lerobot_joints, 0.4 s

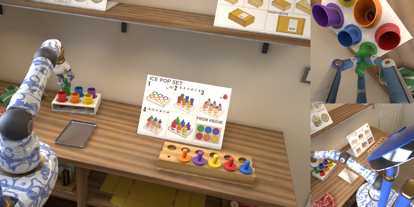R joints -7 63 25 46 -34 62 -85, 739 160 120, 28 -5 -96, -38 91 -16, 12, tips 0 -13 147, 12 7 143, -15 5 147. Torso joints 582. Base. Camera -800 -649 957, 86 17 -48, 23 -97 8
{"j1.pos": -6.6, "j2.pos": 63.3, "j3.pos": 24.9, "j4.pos": 45.7, "j5.pos": -33.9, "j6.pos": 61.5, "j7.pos": -84.9, "grip.pos": 9, "thumb_x.pos": 0.0, "thumb_y.pos": -12.7, "thumb_z.pos": 146.9, "index_x.pos": 12.0, "index_y.pos": 6.9, "index_z.pos": 143.2, "middle_x.pos": -15.2, "middle_y.pos": 5.4, "middle_z.pos": 146.7, "t1.pos": 582.4, "forward.pos": 0.0, "left.pos": 0.0, "turn_left.pos": 0.0}

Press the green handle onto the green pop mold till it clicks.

{"j1.pos": -6.5, "j2.pos": 63.4, "j3.pos": 24.7, "j4.pos": 46.8, "j5.pos": -34.1, "j6.pos": 60.2, "j7.pos": -84.4, "grip.pos": 17, "thumb_x.pos": 0.0, "thumb_y.pos": -20.9, "thumb_z.pos": 145.7, "index_x.pos": 18.6, "index_y.pos": 11.3, "index_z.pos": 143.9, "middle_x.pos": -20.3, "middle_y.pos": 9.2, "middle_z.pos": 145.8, "t1.pos": 582.4, "forward.pos": 0.0, "left.pos": 0.2, "turn_left.pos": 0.0}
